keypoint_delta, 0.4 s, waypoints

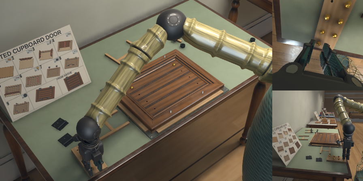R -157 1310 899, 0 100 0, 82 0 57, 28. Base. Camera 1361, 1 70 71, 100 -1 0

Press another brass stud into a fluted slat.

R500514500500499500500500500 B500500500
